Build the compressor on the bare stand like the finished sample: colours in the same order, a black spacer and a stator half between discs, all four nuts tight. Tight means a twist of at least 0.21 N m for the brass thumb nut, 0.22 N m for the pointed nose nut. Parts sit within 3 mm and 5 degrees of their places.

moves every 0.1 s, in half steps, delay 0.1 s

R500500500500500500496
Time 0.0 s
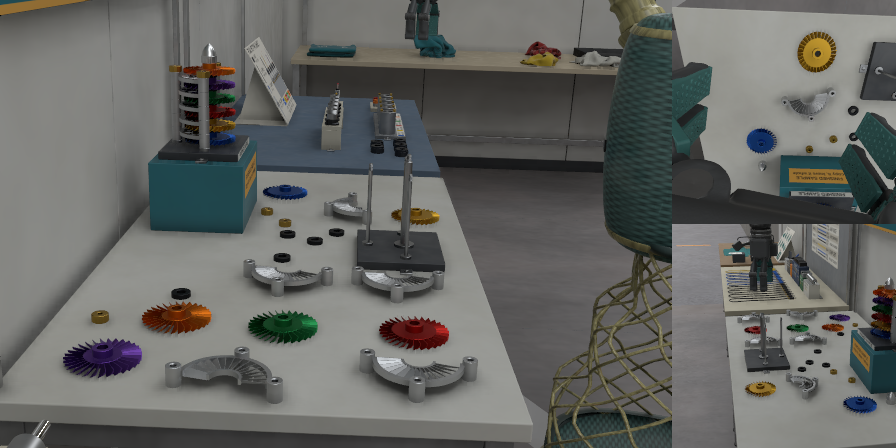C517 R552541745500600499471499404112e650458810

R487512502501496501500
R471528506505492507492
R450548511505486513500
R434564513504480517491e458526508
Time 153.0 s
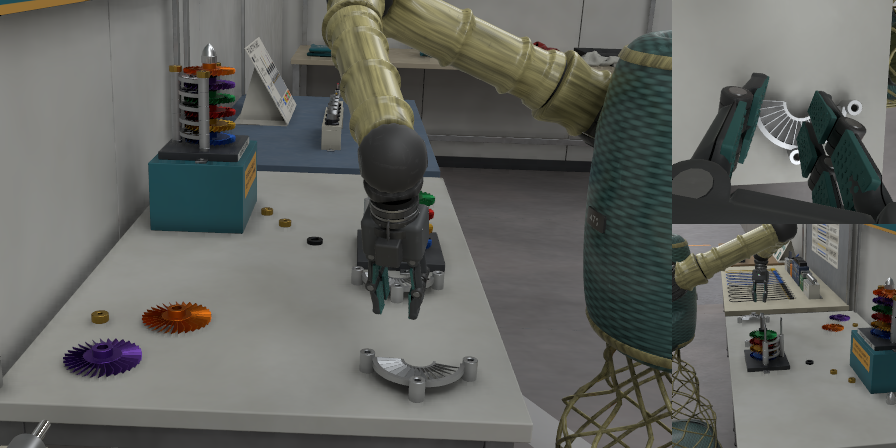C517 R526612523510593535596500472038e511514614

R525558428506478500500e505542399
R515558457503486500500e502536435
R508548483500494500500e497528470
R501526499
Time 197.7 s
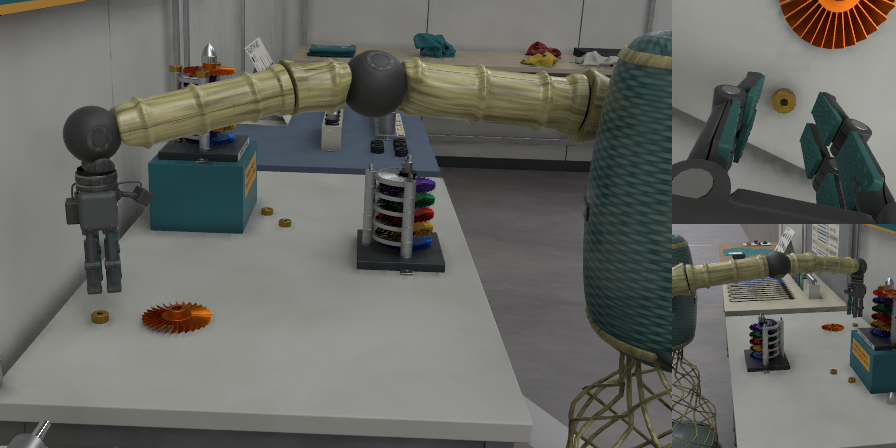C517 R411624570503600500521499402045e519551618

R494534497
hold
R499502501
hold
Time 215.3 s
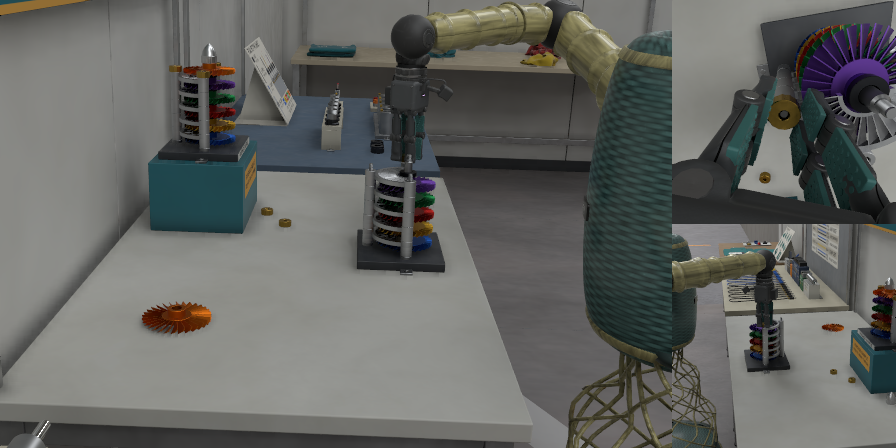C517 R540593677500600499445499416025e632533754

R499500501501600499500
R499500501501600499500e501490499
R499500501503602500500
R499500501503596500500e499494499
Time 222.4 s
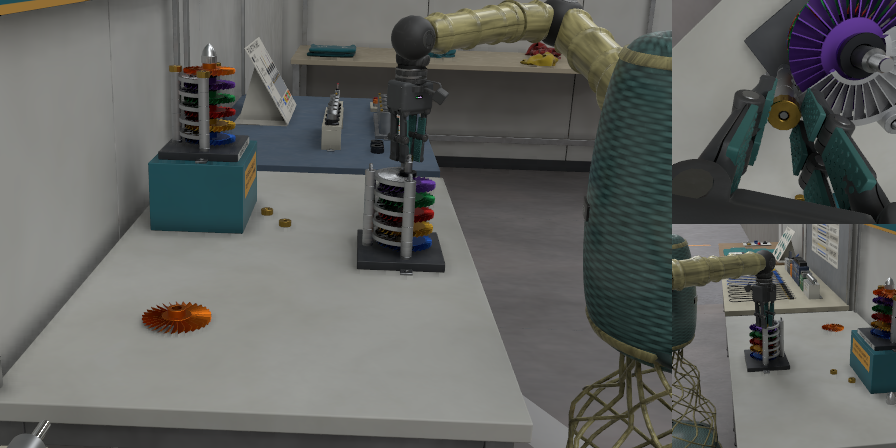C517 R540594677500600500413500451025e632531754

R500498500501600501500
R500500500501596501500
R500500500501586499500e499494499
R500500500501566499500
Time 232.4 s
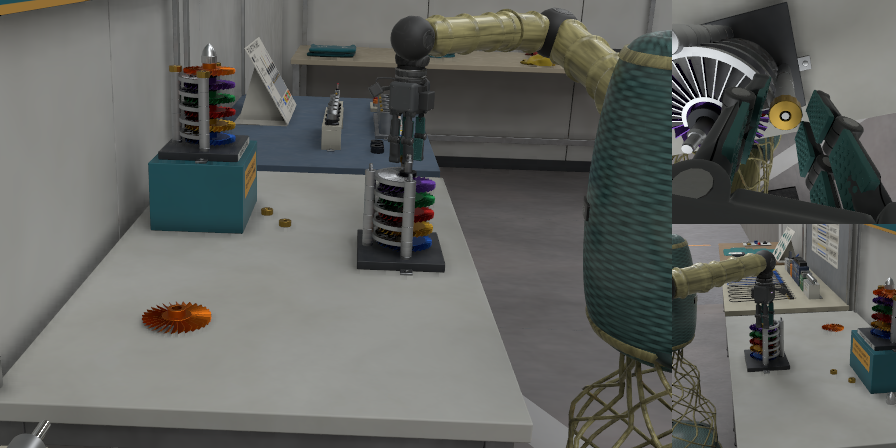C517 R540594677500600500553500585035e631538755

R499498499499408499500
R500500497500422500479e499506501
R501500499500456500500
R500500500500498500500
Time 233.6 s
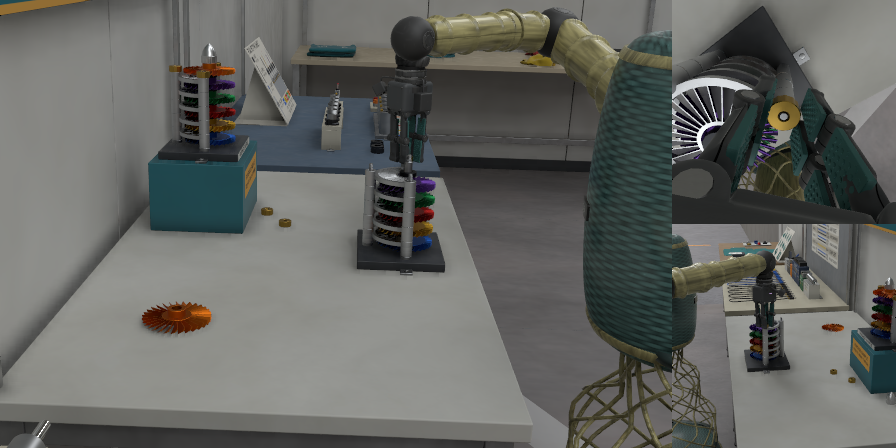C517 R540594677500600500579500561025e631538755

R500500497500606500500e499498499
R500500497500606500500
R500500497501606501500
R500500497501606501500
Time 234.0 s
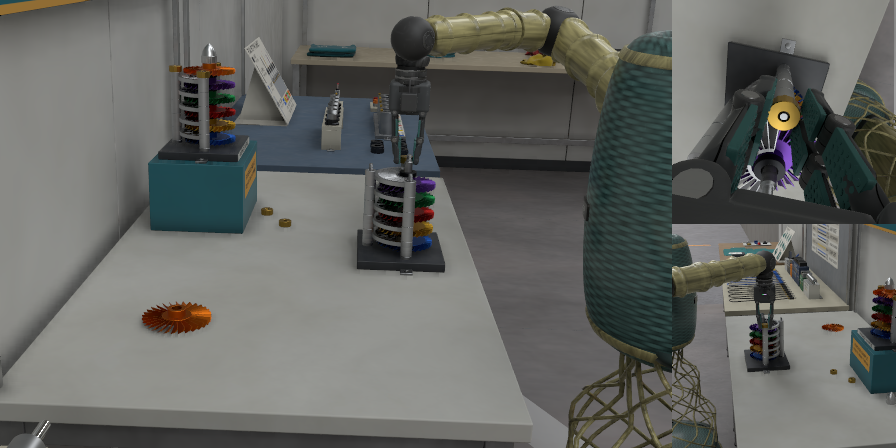C517 R540594677500600500599500487025e631537755

R500500497500606500500e497498497
R500500497500606500500
R500500497501606501500
R500500497501604501500
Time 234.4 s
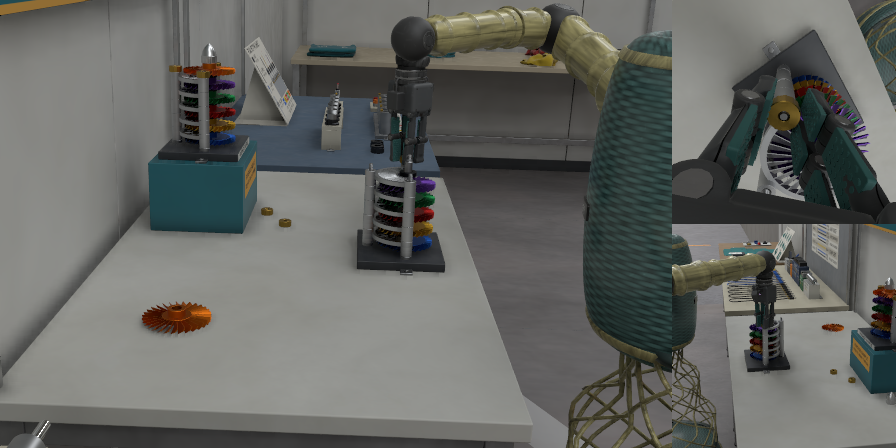C517 R540594677500600500560500420025e632536755

R499500499500604500500e500492497
R499500499500604500500
R499500499500604500500e499496499
R499500499501590501500
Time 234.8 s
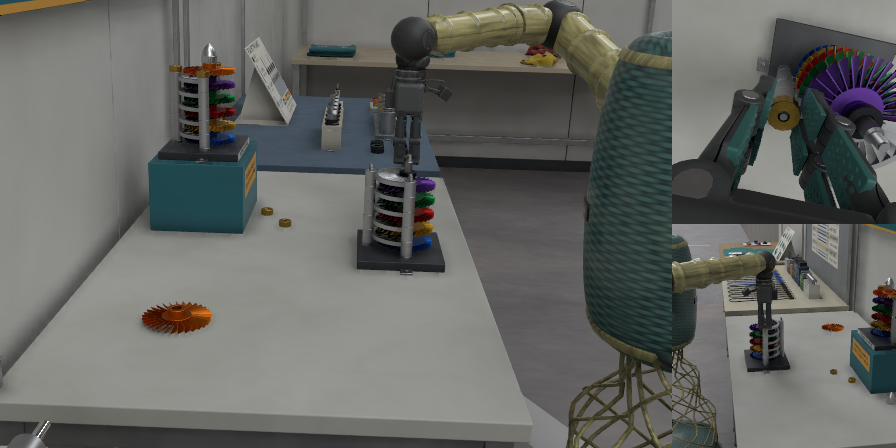C517 R540594677500600500476500403025e632533754

R499500499501572501500
R499500499500562500500
R499500499500558500500e499498499
R499500499500546500500
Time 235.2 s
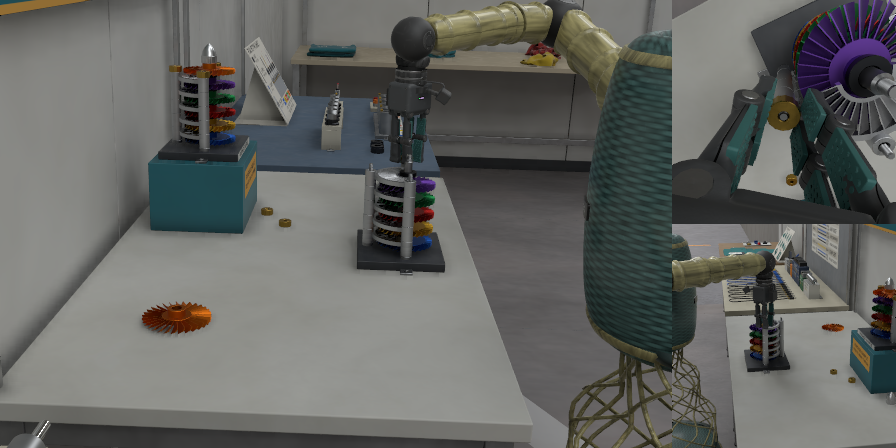C517 R540594677500600500434500425025e632532754

R499500499500532500500
R499500499500494500500
hold
hold
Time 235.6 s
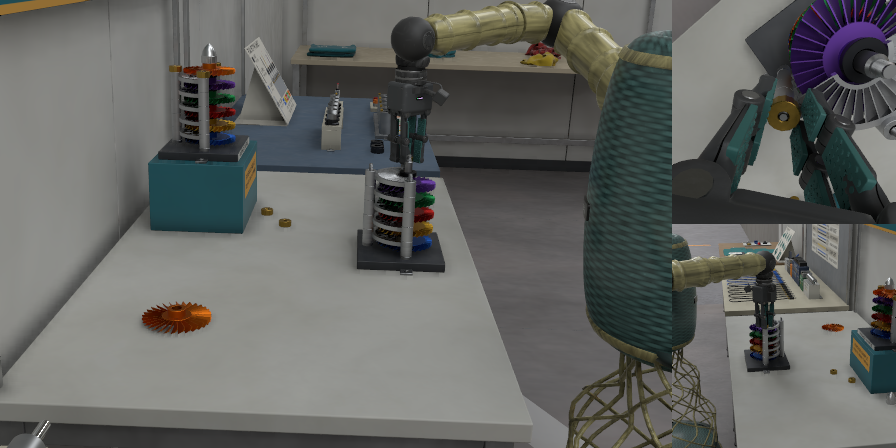C517 R540594677500600500421500439025e632532754

hold
hold
R500500500500516500500
R500500500500534500500
R500500500500544500500
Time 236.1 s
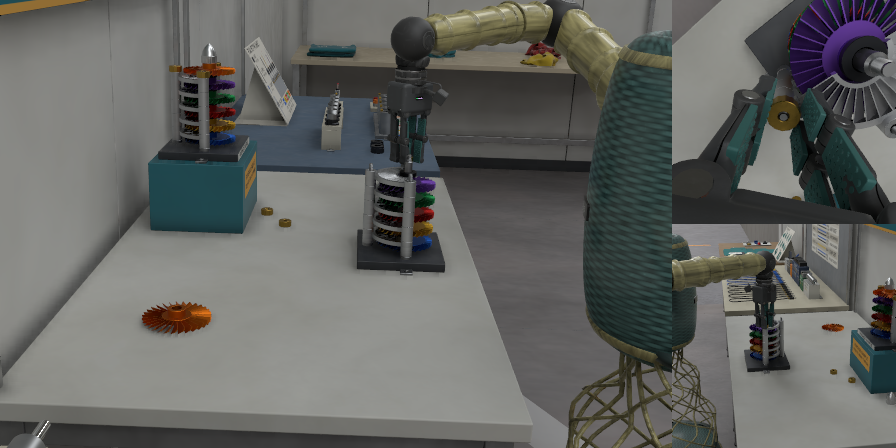C517 R540594677500600500420500441025e632532754

R499500499501542501500e500498500
R500500497501526501500
R500500497500510500500
hold
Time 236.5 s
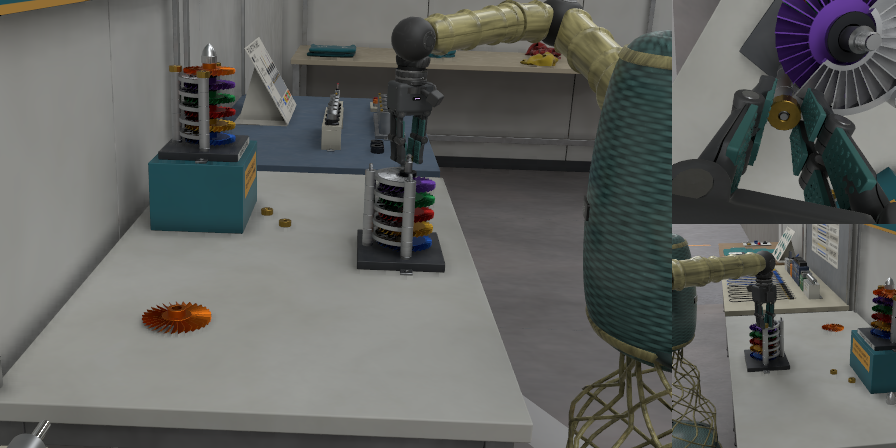C517 R540594677499600500407500464025e632531754

hold
R500498497500500500516
hold
hold
hold
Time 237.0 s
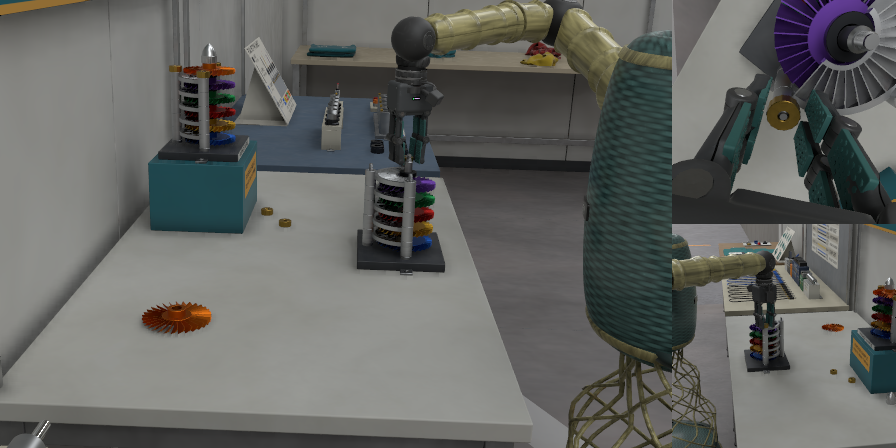C517 R540594677500600500407500464033e632531754

R500500500
hold
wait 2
R497474500500498500500
R489452503500490500500
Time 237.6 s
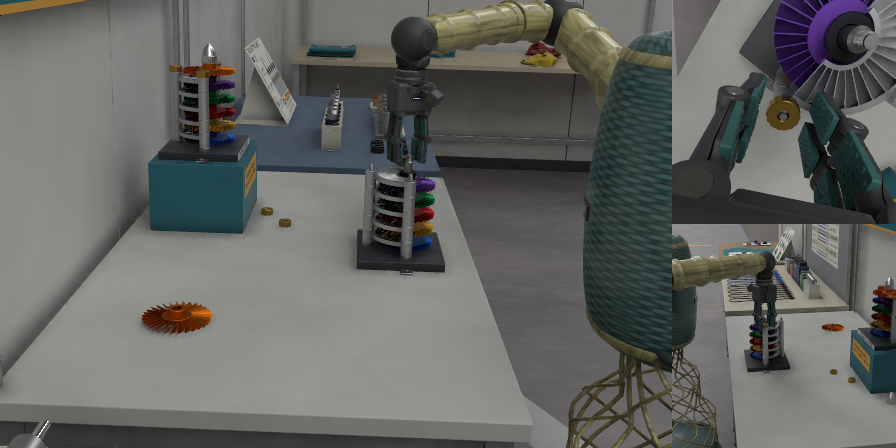C517 R540594677500600500407500464041e632531754

R461458513501466499500
R433480523501440499500e458484489
R415516528499428499500e447496490
R415546531500424500500e444504490
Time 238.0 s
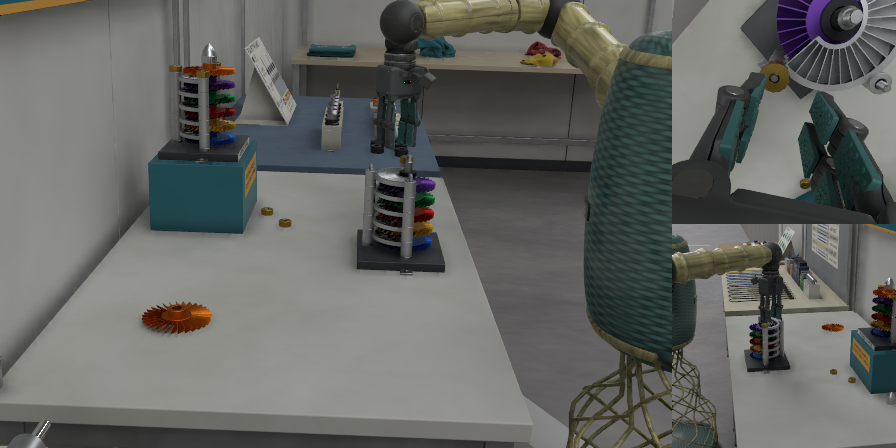C517 R532586680500600500418500442041e628527752

R417558532501424501500e443508489
R415558531501424501503e441508487
R415558528499424501500e441512487
R415558528499424501500e440516486
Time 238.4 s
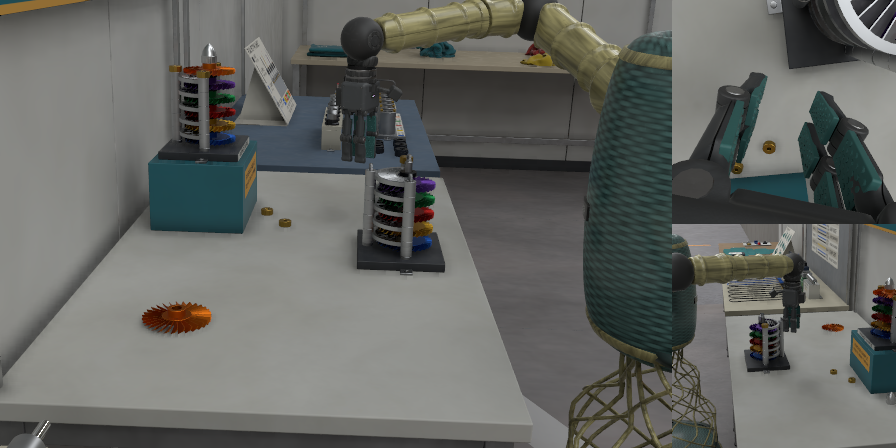C517 R516596686501600500456500410041e615528749

R415560531500424503500e438520485
R415560531500424503500e440520483
R415558531500424503500e435522479
R416560530500426503500e438524479
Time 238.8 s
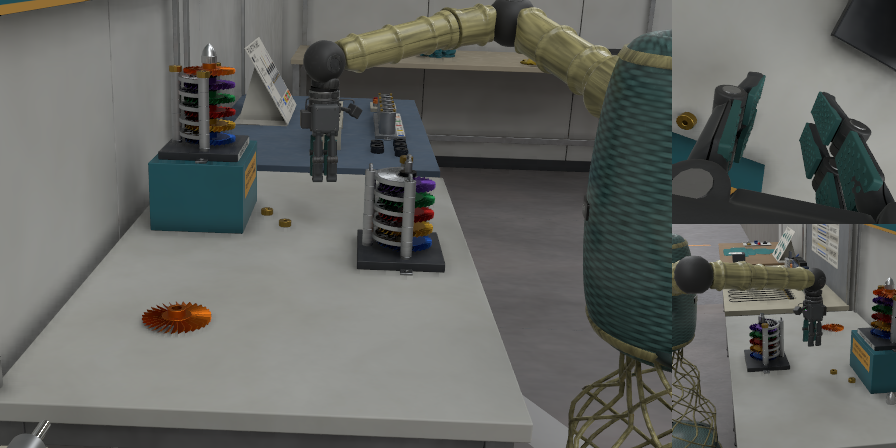C517 R495610694501600499519499402044e601532746

R426566528500434503500e442528480
R439572523502444504500e451532483
R462566512502464504500e467530489
R485550505501486501500e483522495
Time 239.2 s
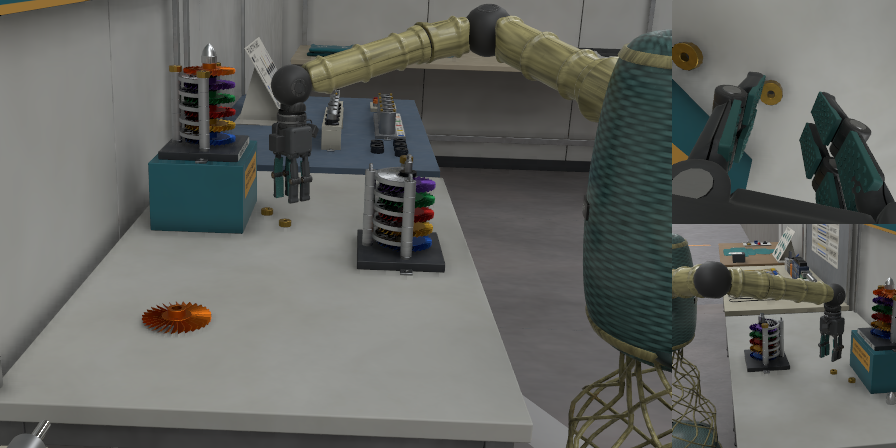C517 R481622700501600499559499420044e588538741

R497526500501496501500
hold
hold
hold
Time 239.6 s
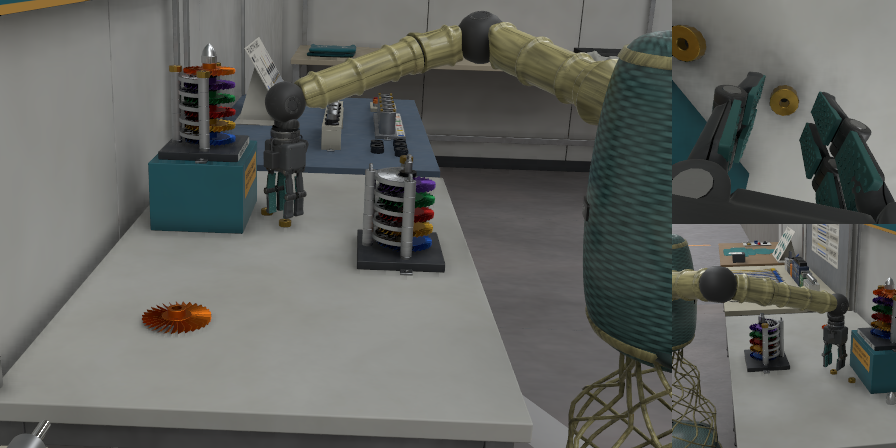C517 R477631701500600500569500427044e585541740

R501512501
R501524501
R501528499
R501522499
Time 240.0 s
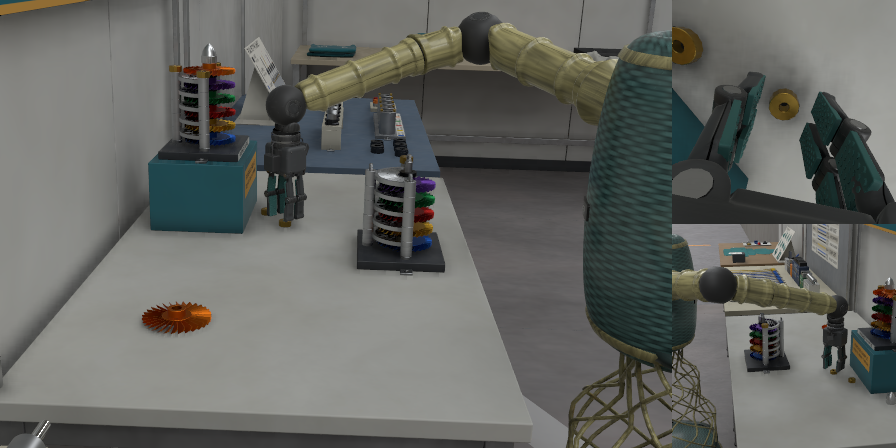C517 R477634701500600500569500427044e585541740

R500512500
hold
hold
R501498499500502500460
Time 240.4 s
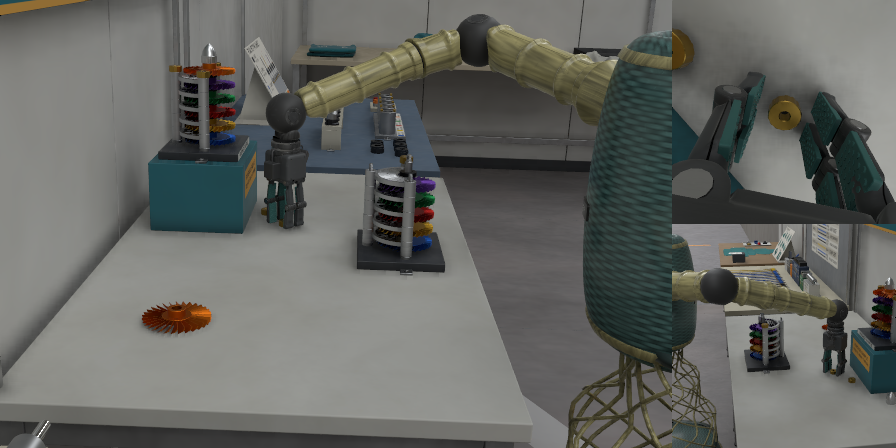C517 R477637701500600500568500427044e584542740

R501498499500502500460
R501500499500500500460
R501500499500500500468
hold
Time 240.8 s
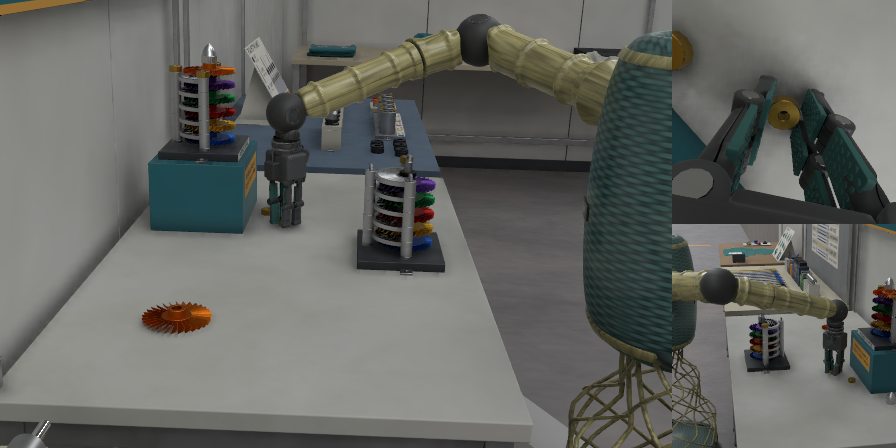C517 R478637701500600500568500427025e584542740

hold
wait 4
R500474497500498500500
R505444494500492500500e514484505
R516416485500482500500e524476509
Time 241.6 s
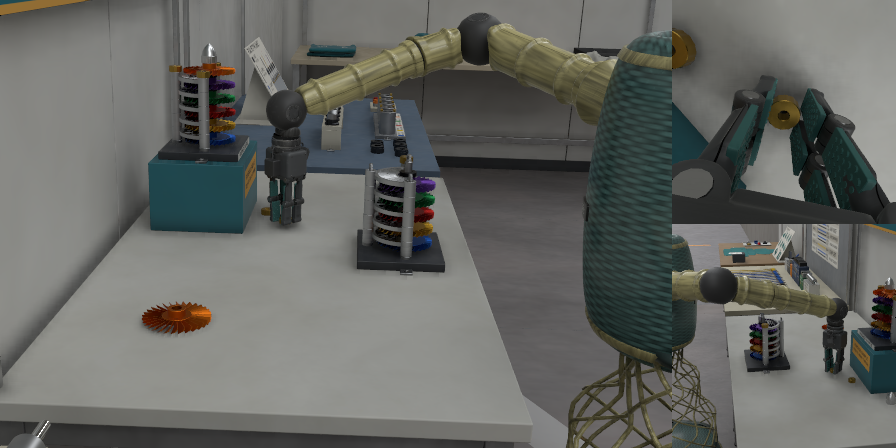C517 R478634701500600500569500427025e585541740

R530406473500468500500e532470510
R542410460500450500500e536468511
R556420451501436499500e537474512
R565430443500428497500e537480512
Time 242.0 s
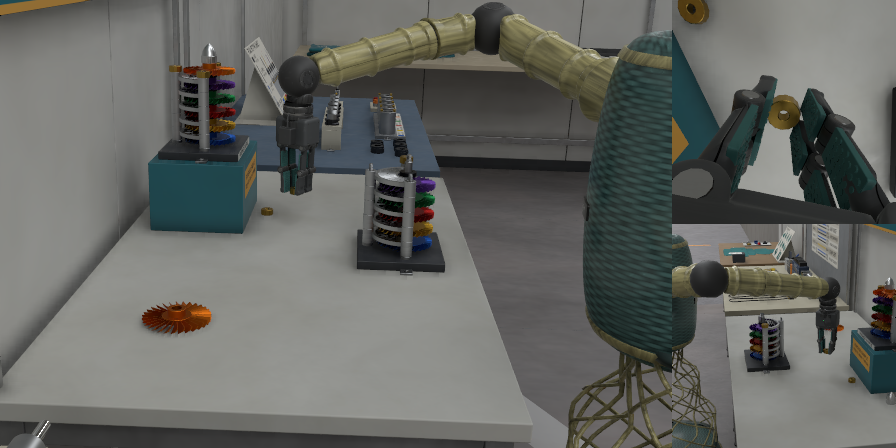C517 R485615695499600500587501450025e592536743

R569438439500422497500e537482512
R572440436499418499500e533488511
R572440436500418497500e529490510
R571440437500420497500
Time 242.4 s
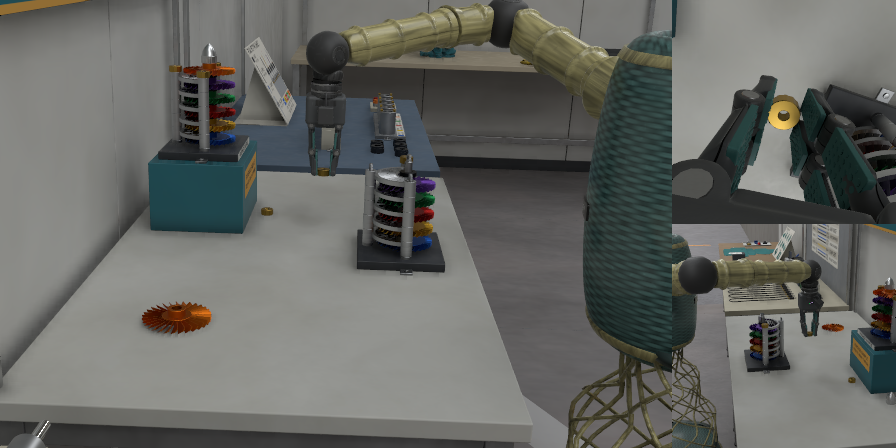C517 R500601681499600500600501507025e600532745

R571442437498418496500
R572442436498418496500
R572444436499418499500e517488502
R571452437499420499500e511494502
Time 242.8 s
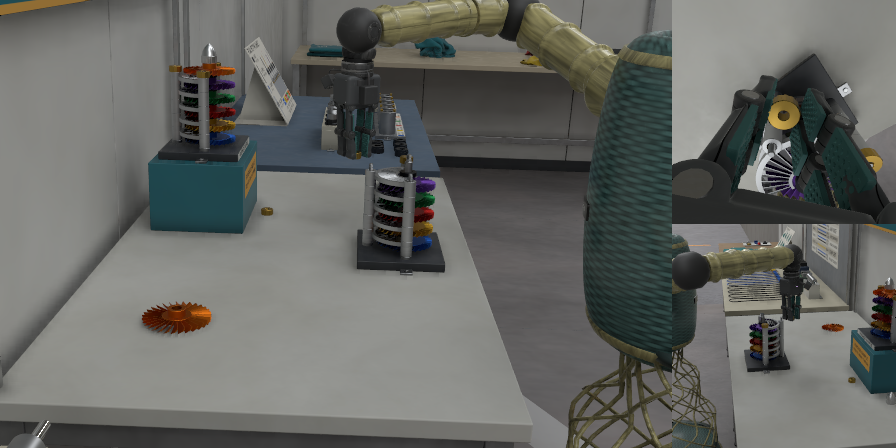C517 R513590670500600500583500556025e605528746

R567468442500424497500e506492500
R545500460500448497500
R522528479499476499500
R505526494499492499500
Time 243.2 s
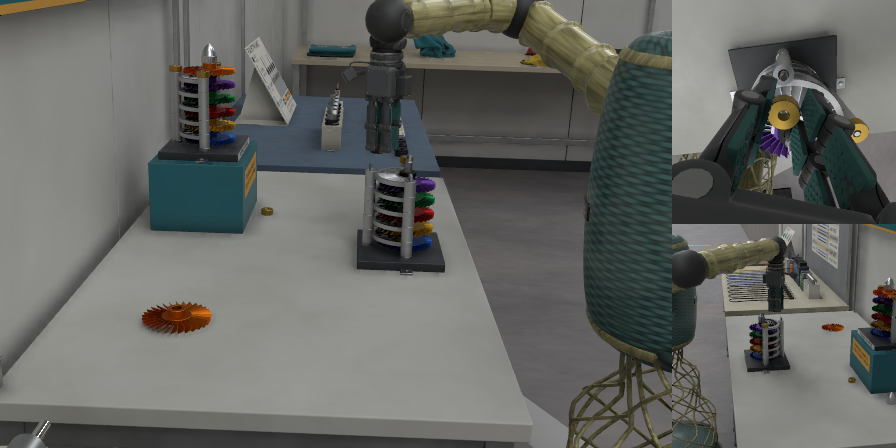C517 R527585658500600500543500590025e607527746

R501510499
hold
hold
R490504502
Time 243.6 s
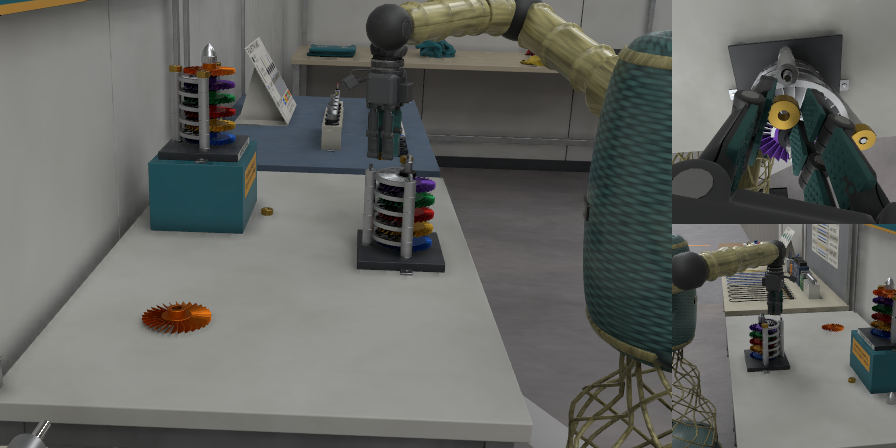C517 R527587657500600500541500591025e607528747

R480508504
R478508504
R478508504
R485510502
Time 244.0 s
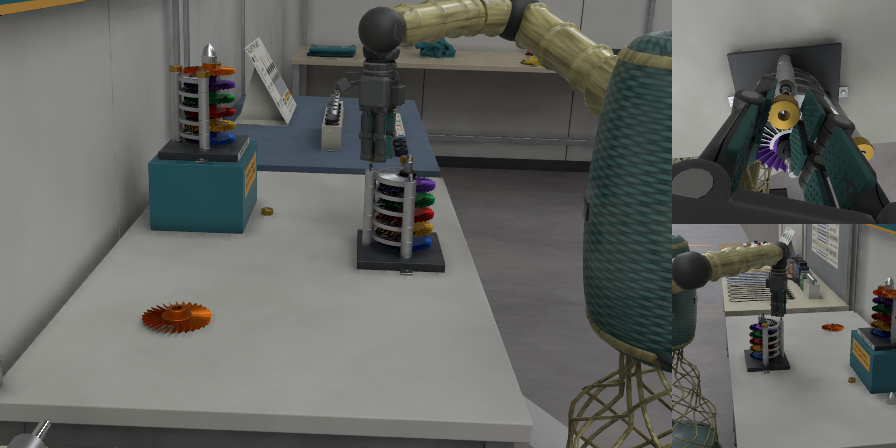C517 R523589659500600500541500591025e605528746

R492514500
R494516500e494516503
R497522500e496518504
R496522502e499510501
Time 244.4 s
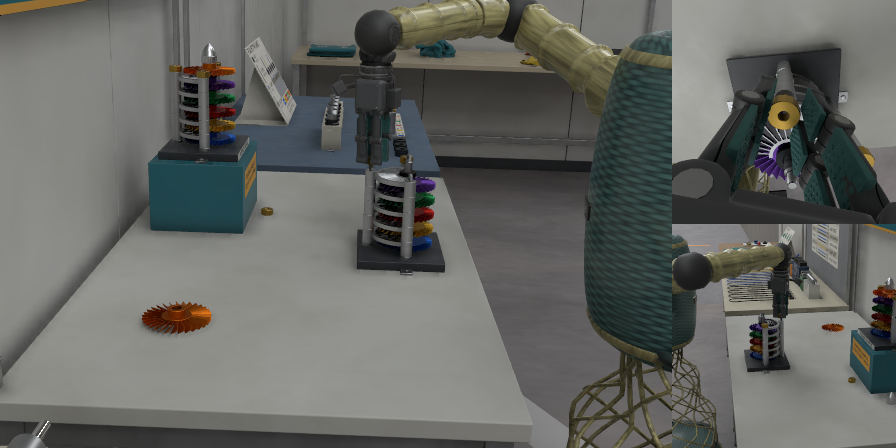C517 R522590659500600500541500591025e603529746

hold
hold
R500502497
R500502497500502500500
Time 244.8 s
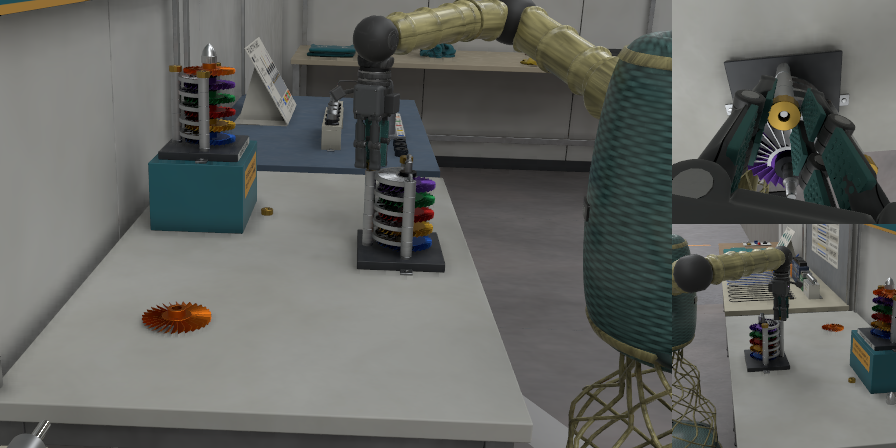C517 R521593659500600500541500591025e603530746

R500502497500514500500
R500502497500530500500
R500502497500560500500
R500502497500588500500e503492500
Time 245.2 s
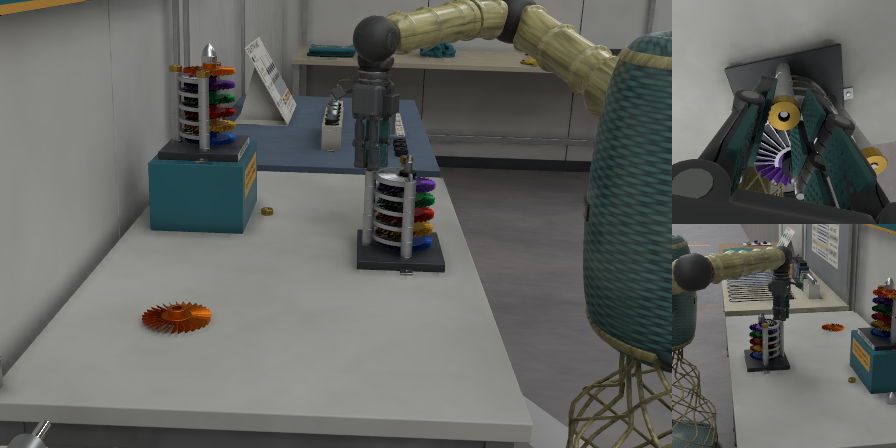C517 R521593659500600500556500583025e603529746

R501502499500602500500
R501502499501604501500e503488497
R500502497501604501500
R500502497500602500500e503486497
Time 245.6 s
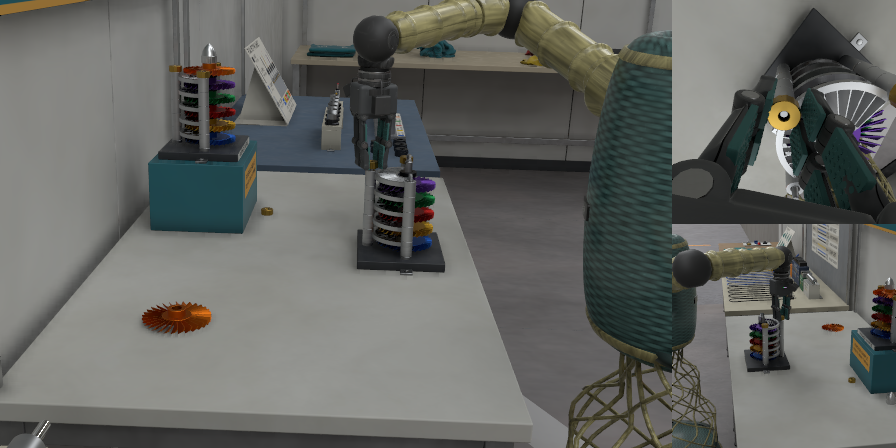C517 R521593659500600500597500523025e604527745

R500502497500602500500
R501502499501604501500e503488497
R501502499501602501500
R501502499500602500500e501488496
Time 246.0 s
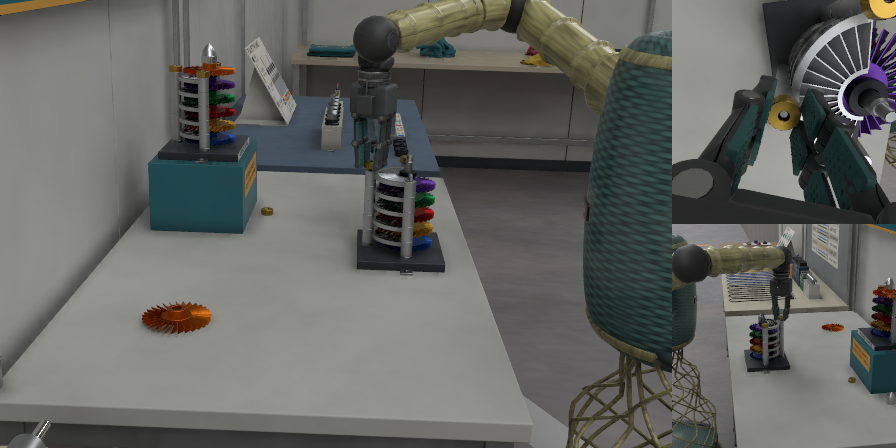C517 R521593659500600500586500449025e604523744

R501502499500604500500
R501502499501604501500e503482494
R501502499501602501500
R501502499500602500500e501484493
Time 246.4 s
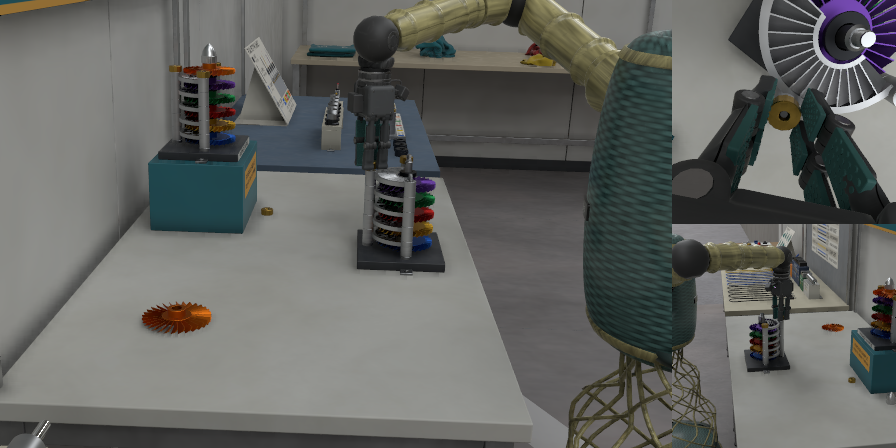C517 R521593659500600500526500403025e605520743

R501502499500602500500
R501502499501604501500e501482493
R501502499501604501500
R501502499500602500500e502480491
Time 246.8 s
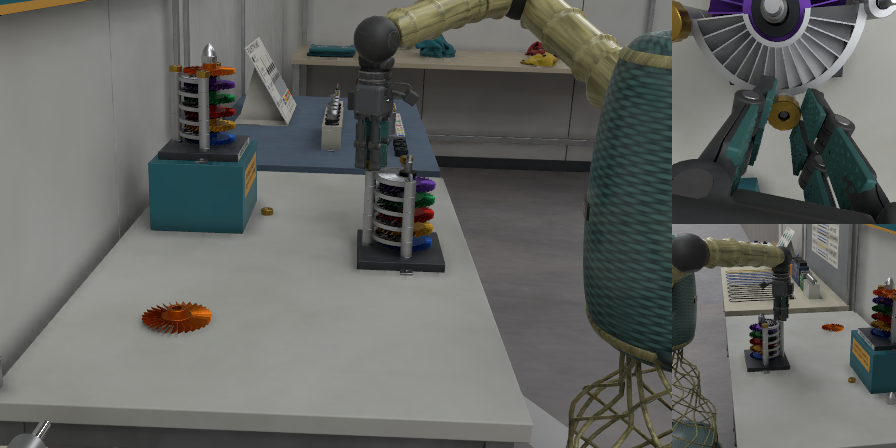C517 R521593659499600500451500413025e606516742

R500502500500602500500
R500502500500602500500e501480490
R500502500500602500500
R500502500500602500500e502478489
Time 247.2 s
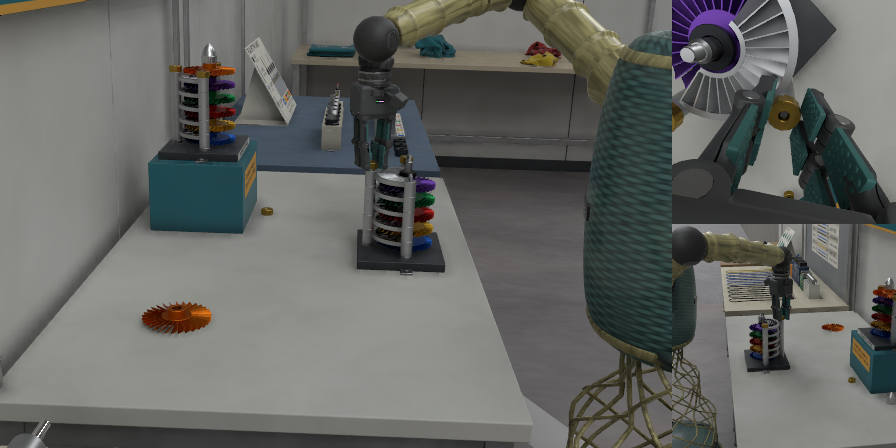C517 R521593659500600500404500471025e606511740

R500502500500590500500
R500502500500572500500e502482491
R500502500503542500500
hold
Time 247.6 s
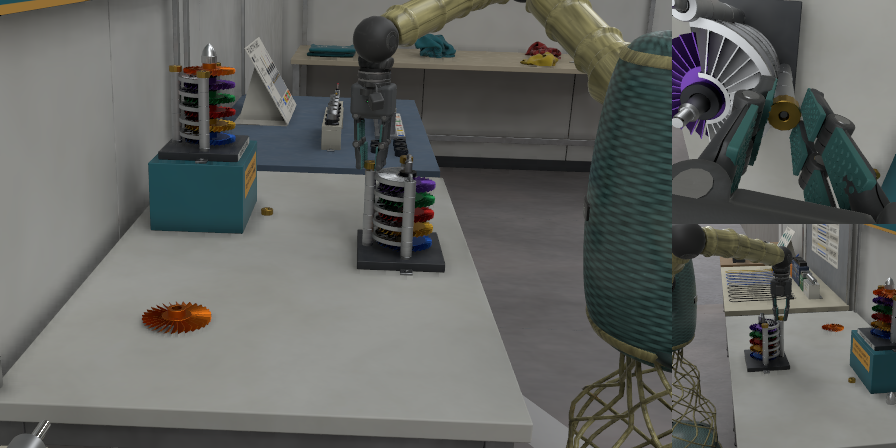C517 R521593659500600500404500527025e607506737

hold
hold
R500500500500500500500
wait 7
R500500500500486500510
R500502500500466500500
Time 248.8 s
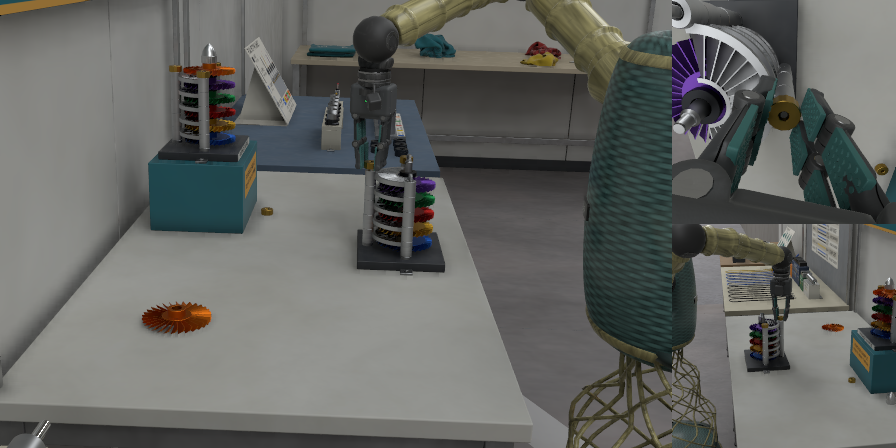C517 R521593659500600500406500534025e607505737

R500500500500438500500e498518509
R501498499500412500500
R501498499500400500500e498526511
R501500499500398500500
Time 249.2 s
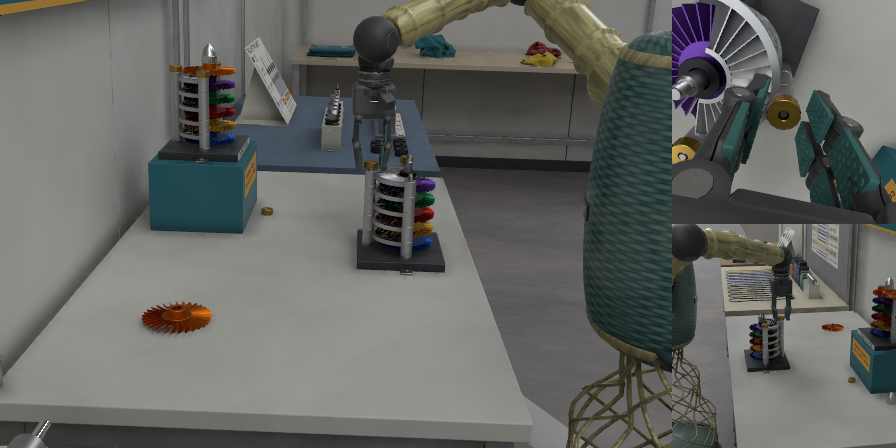C517 R521593659500600500401500490035e607508739

R499500499499396499500e496524510
R500500497500396497500e493526510
R501500499500398500500
R501500499500398500500e498522509
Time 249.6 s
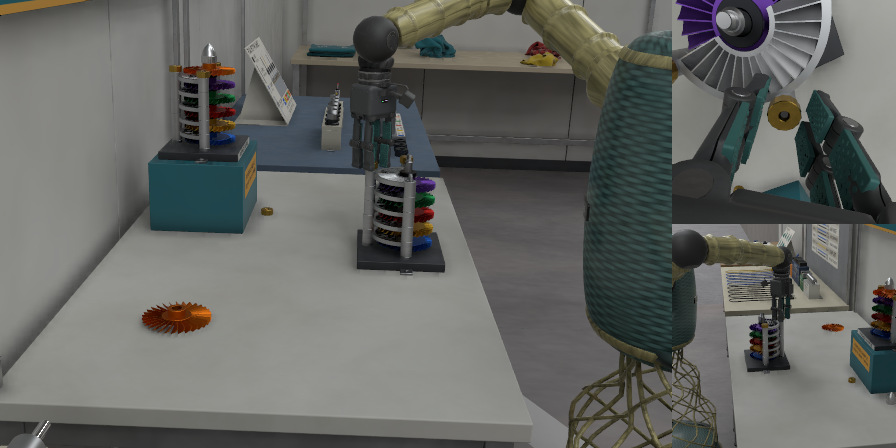C517 R521593659500600500437500423035e606514741

R501498499500398500500
R499500499500398500500e496520507
R499500499500398500500
R500502500500396500500e496522507
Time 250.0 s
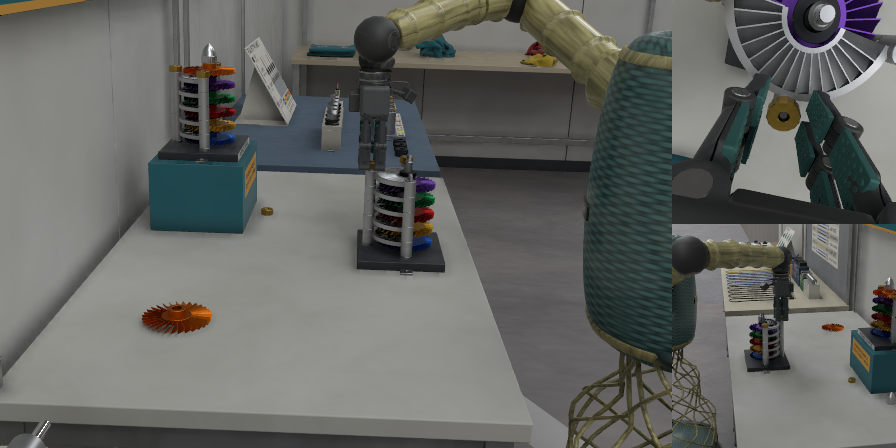C517 R521593659500600500508500400035e605518743

R501500499500396500500
R501500499499398499500e496518504
R500498497500398500500
R499500499500398500500e496518504
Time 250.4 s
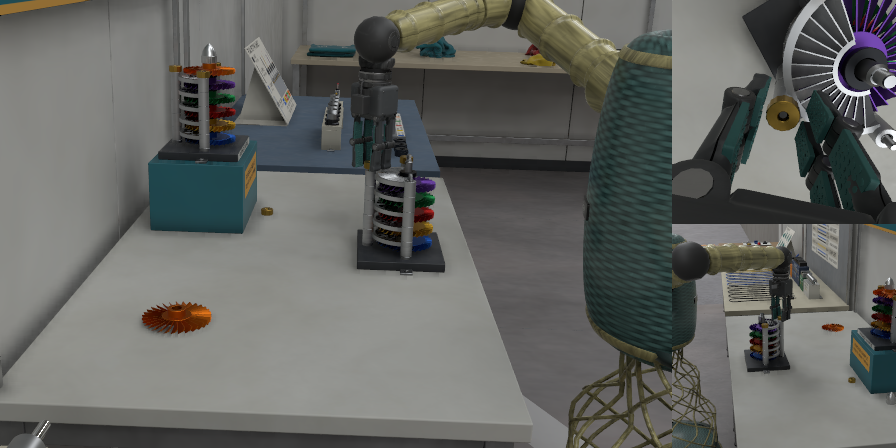C517 R521593659500600500570500428035e605522744

R500500500500398500500
R500500500500396500500e496520504
R500498497500396500500
R500502497501398499500
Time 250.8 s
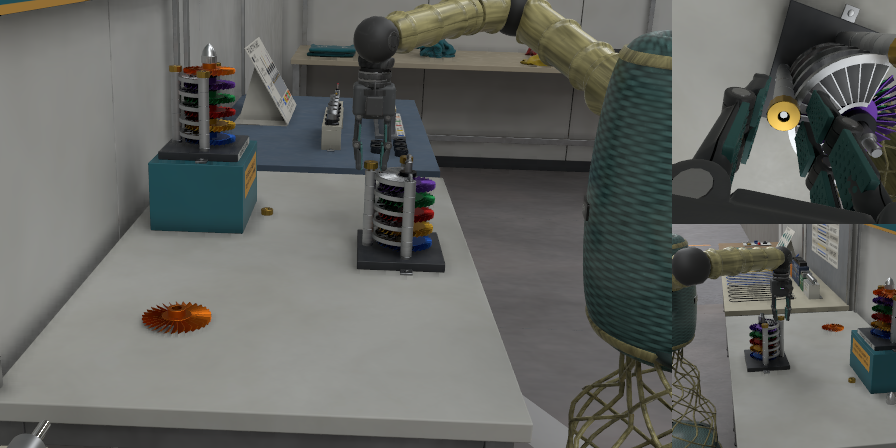C517 R521593659500600500600500507035e604526745

R500500497500398500500e497514503
R501500499499398499500
R501500501499398499500e499516504
R500498500500398500500
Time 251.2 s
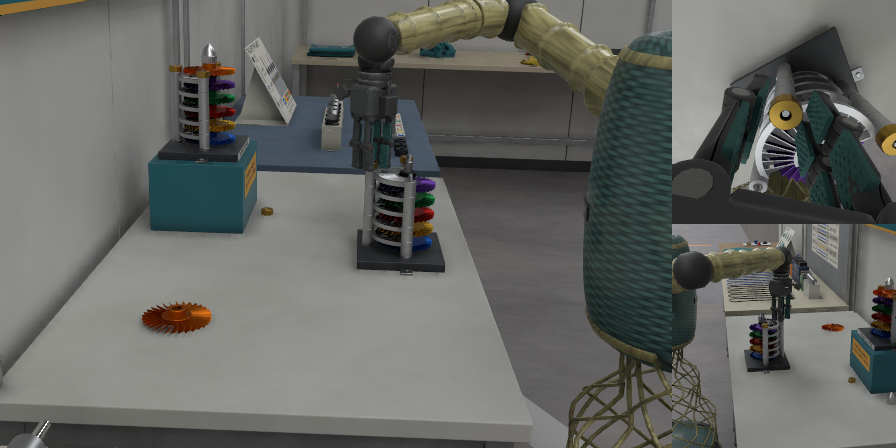C517 R521593659500600500573500568035e603528746

R500500497500396500500e496518504
R500500497500396500500
R500500500500406500500
R500500500500420500479e499510501
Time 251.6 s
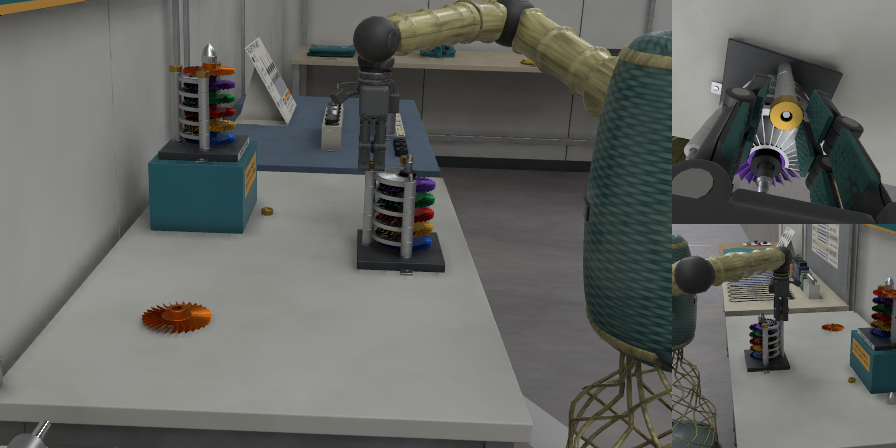C517 R521593659500600500495500600035e603531746

R501498499500454500500
R500500500500498500500
R500500497500544500500
R500500497500580500500e500490497
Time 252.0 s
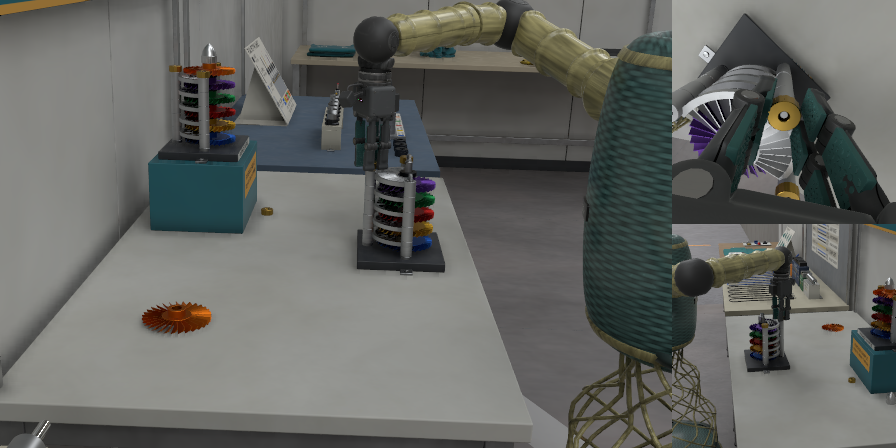C517 R521593659500600500462500592025e603533747

R500500497500598500500
R500500497500604500500e501490499
R500500497500604500500
R500500497500604500500e503488497
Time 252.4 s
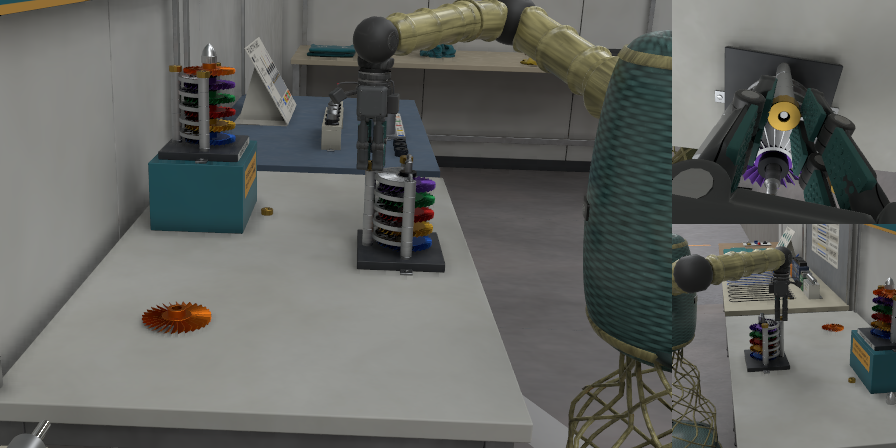C517 R521593659500600500527500596025e603530746

R500500497500604500500
R501500499500604500500e503490497
R500500497501604501500
R500500497501604501500e501486496
